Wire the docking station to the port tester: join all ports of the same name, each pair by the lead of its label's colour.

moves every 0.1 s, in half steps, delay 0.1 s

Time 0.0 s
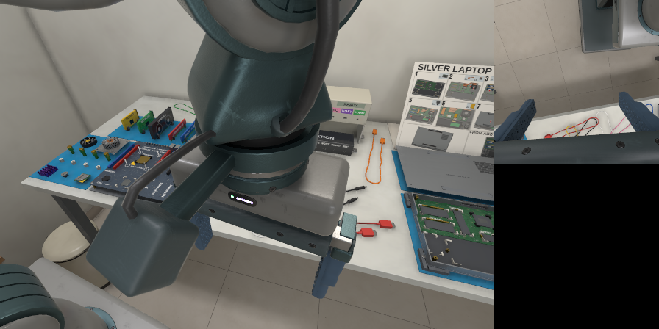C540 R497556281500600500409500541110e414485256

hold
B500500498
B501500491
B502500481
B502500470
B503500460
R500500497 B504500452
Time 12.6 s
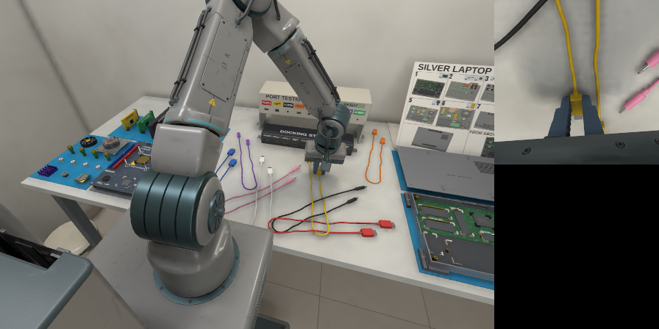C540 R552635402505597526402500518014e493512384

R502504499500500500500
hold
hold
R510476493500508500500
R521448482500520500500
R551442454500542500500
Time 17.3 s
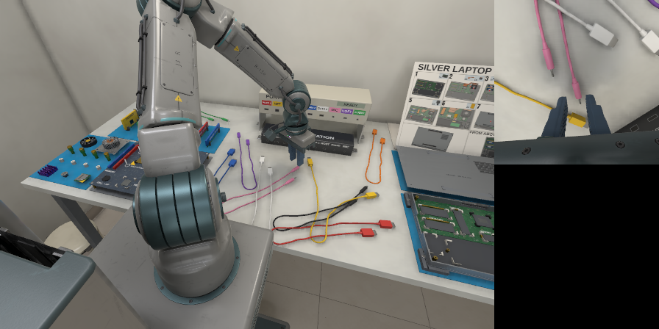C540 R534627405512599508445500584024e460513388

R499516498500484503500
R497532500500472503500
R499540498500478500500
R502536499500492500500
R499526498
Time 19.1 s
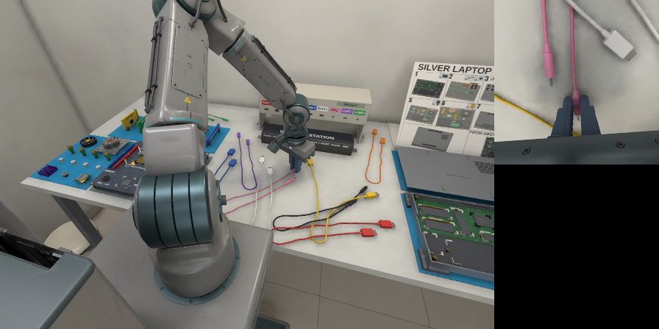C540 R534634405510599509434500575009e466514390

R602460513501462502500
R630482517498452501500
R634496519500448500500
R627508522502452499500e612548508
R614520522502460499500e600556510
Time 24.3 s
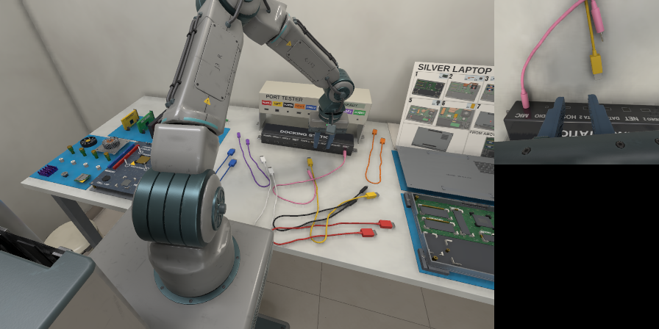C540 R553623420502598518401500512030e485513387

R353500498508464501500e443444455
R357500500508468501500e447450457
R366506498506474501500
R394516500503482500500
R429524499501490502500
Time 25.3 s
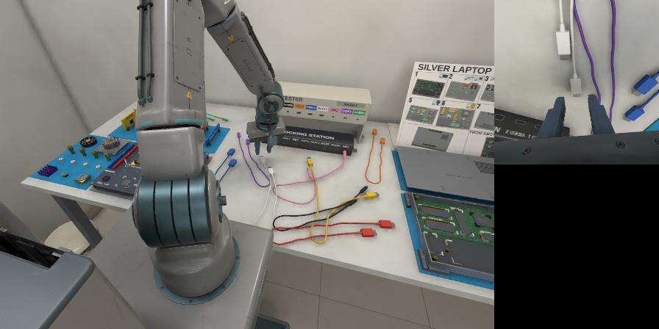C540 R507626420494597525402500478030e468498376

R500508497
R501524492500502500500
R503536490500504500500
R502538493
R500530497
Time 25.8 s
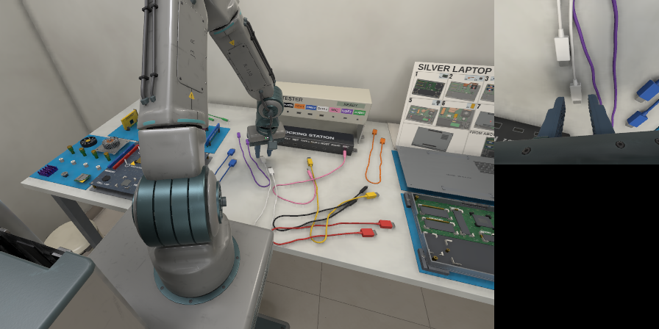C540 R507630419495597525402500480030e470500378

R500522497
R500514500
hold
R500504500500500500470
hold
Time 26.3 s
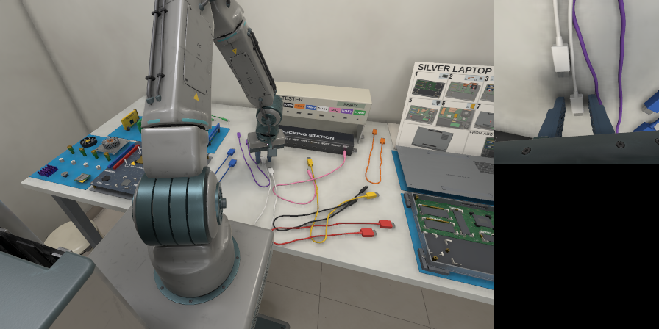C540 R507635419495597526402500480030e472503381

hold
hold
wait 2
R506476501500504500500e487490490
R518452504500510500500e480478477
R553442510500522500500e490482480
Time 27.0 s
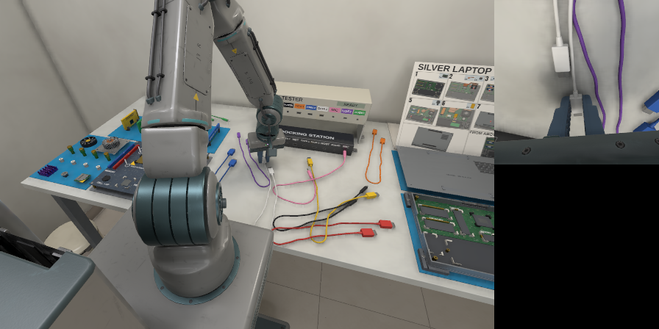C540 R508635418495597525402500481015e472502380

R588454514500534500500e507500500
R614474519500544500500e520520520
R620490520500546500500e529534536
R614508522502542499500e535548543
R598522524502536499500
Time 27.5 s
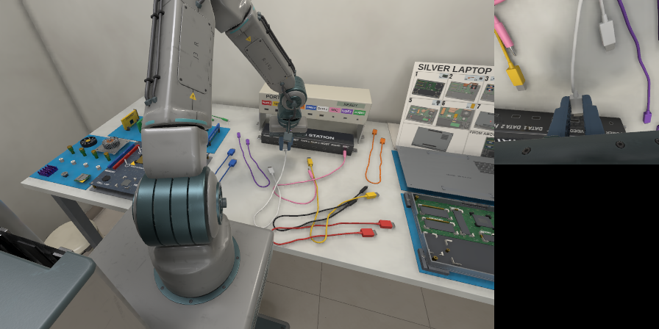C540 R529624422502597525401500511015e473504381

R564536522500524500500
R534538519500512500500
R511526512
hold
R500500500
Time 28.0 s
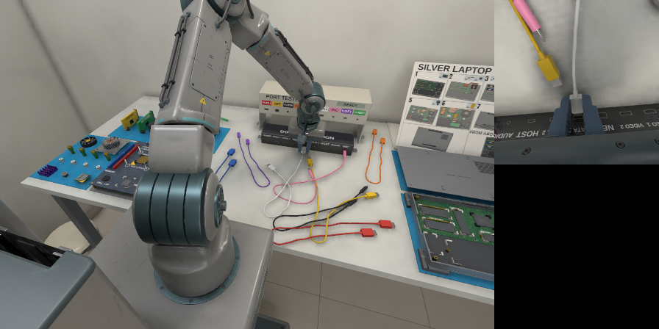C540 R544632427507597525404499529015e480514390

hold
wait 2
R500500503
R502500506
R503500510
R504500512
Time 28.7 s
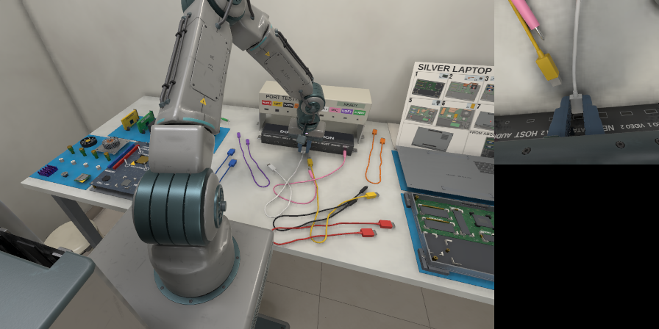C540 R544632427507597525404500529015e481515390

R504500512
R503500510502500499500
R504500512
R505500516
R506500518
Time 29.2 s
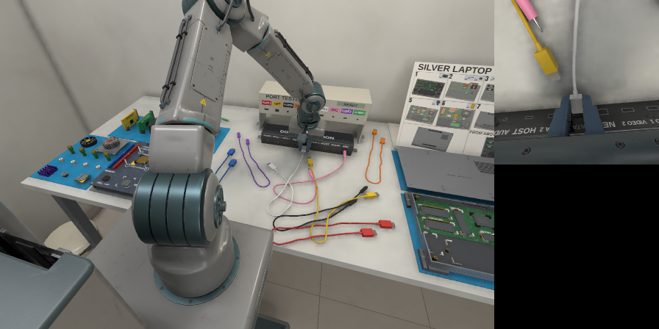C540 R545632429507597524404500529015e481516391

R506500521
R506500521
R506500521
hold
hold
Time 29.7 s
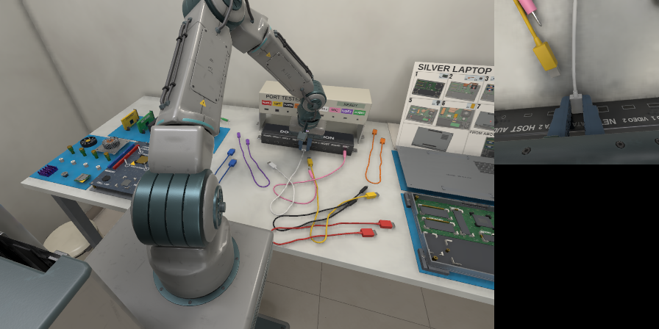C540 R545632430507597523404500529015e481518392

hold
R503500508
R499500498
R499500496
hold
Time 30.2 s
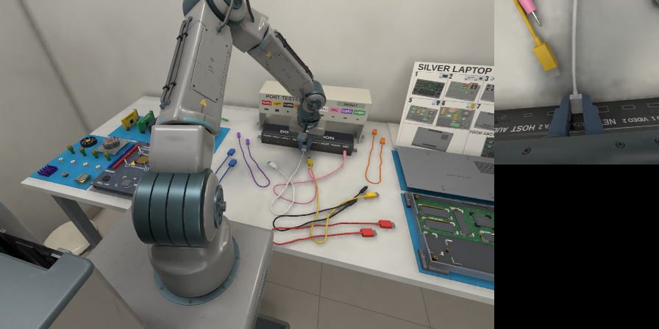C540 R545632430507597524404500529015e481516391

hold
R499498498500500500510
R498498501500500500507
hold
R500494500
R499482498
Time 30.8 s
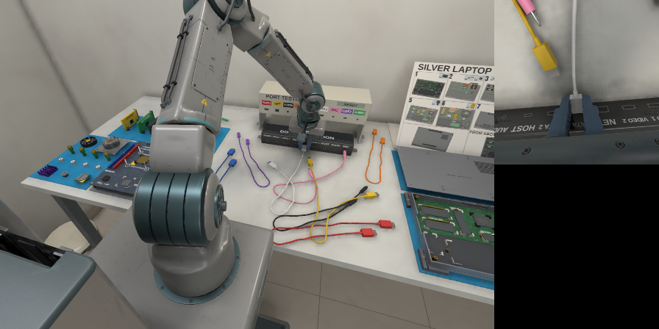C540 R545632430508596525404500529015e481516391

R494470499500498500505e484488492
R470460503500496500500
R439458509500492500500
R400468510500484500500
R372486514500476500500e431464472
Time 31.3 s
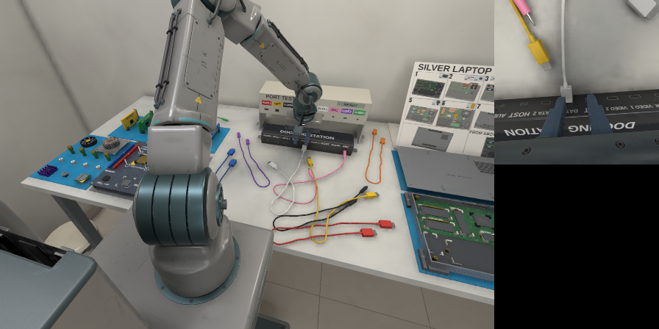C540 R539625431507596525403500526027e475511387

R356498519498470501500e426472475
R356500526497468500500e430480477
R371500542499472498500e436494485
R388504557500476500500e443510498
R420516560500482500500e461524515
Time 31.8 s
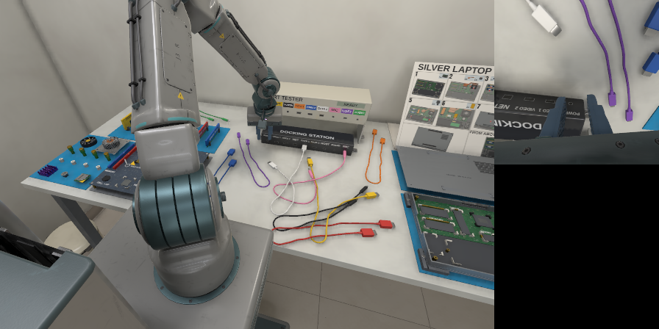C540 R509623435502597526400501505027e458504381

R453526548500490500500e480530523
R482520526e493520518
R494510509e500508507
R500500500501500502500e501502502
R502500499e503500500
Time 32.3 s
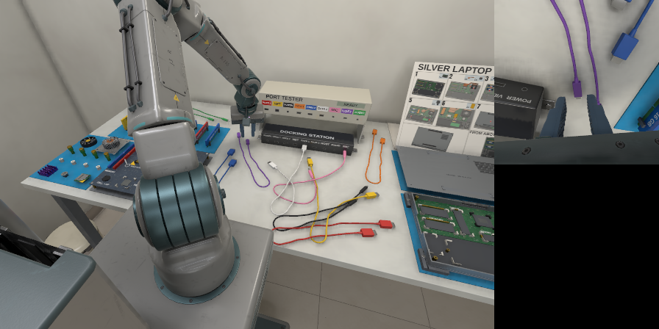C540 R494627447499597526400501494027e452509384

hold
R500508500
R498522501500498500500
R498534501
R500536503
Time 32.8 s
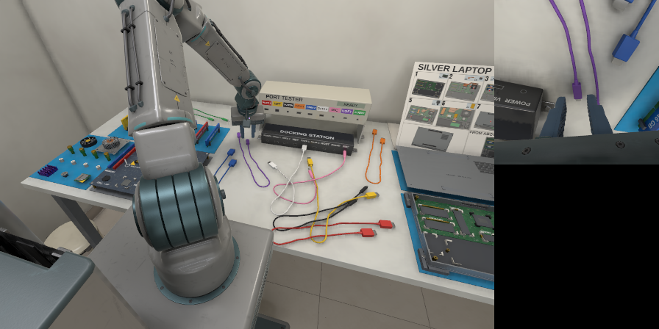C540 R494628446499597526400500494027e453510385

R500530500
R500522500
R500514500
R500506500
hold
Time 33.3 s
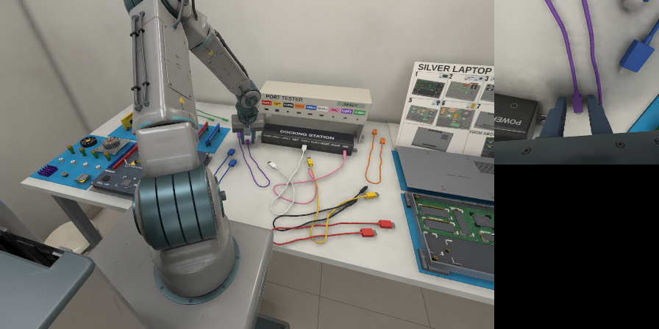C540 R494635447499597526400500494027e455514388

hold
R499504498498500501473
hold
R500504500500500500500
hold
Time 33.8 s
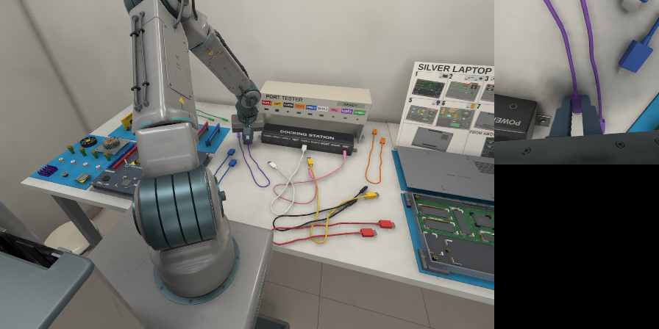C540 R494635447498597526400500493012e455514388

hold
hold
R505470494500502500500e492484486
R517442482500504500500e491464469
R545438453500510500500e512452463
R577464427500514500500e538458471
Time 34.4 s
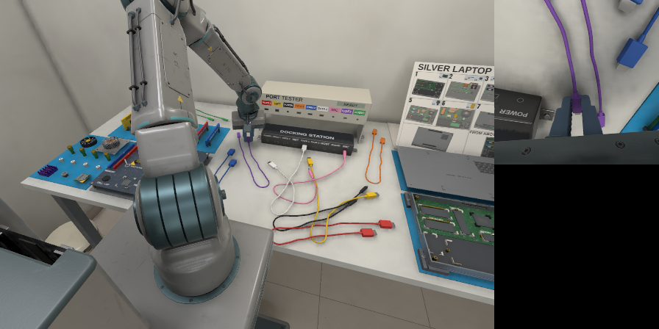C540 R495632446498597526400500494012e454510385

R609484425500518500500e559474485
R626494438500520500500e568494501
R634498452498522501500e571510511
R637498459500522500500e572518516
R639498462500522500500e573522517
